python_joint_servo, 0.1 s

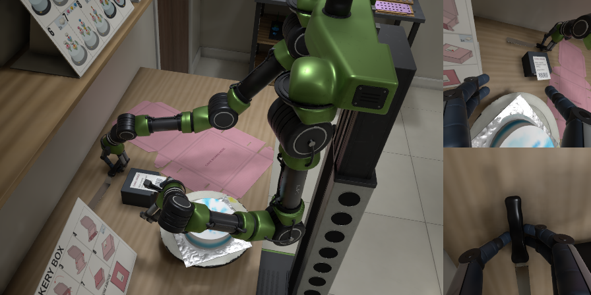R joints -13 32 52 -17 -47 -153, 707 -102 16, 0 0 -100, -99 12 0, 17, tips 0 -17 144, 12 17 146, -12 18 146. L joints 26 -9 129 74 -108 77, 451 201 226, 54 -38 -75, -22 -93 31, 92, tips 0 56 145, 12 -53 147, -12 -53 147. Torso joints 668. Base. Camera 165 1001 1221, 9 -73 -68, -98 -17 5
right.servo_j([-0.223, 0.563, 0.904, -0.298, -0.819, -2.667])
right.gripper.move(0.017)
right.move_thumb(0.000, -0.017, 0.144)
right.move_index(0.012, 0.017, 0.146)
right.move_middle(-0.012, 0.018, 0.146)
left.servo_j([0.455, -0.159, 2.258, 1.298, -1.890, 1.339])
left.gripper.move(0.092)
left.move_thumb(0.000, 0.056, 0.145)
left.move_index(0.012, -0.053, 0.147)
left.move_middle(-0.012, -0.053, 0.147)
torso.move(0.668)
base.move(0.000, 0.000, 0.000)

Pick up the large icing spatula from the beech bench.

right.servo_j([-0.223, 0.561, 0.916, -0.294, -0.829, -2.673])
right.gripper.move(0.002)
right.move_thumb(0.000, 0.003, 0.135)
right.move_index(0.012, 0.001, 0.140)
right.move_middle(-0.012, 0.001, 0.140)
left.move_index(0.012, -0.054, 0.147)
left.move_middle(-0.012, -0.054, 0.147)
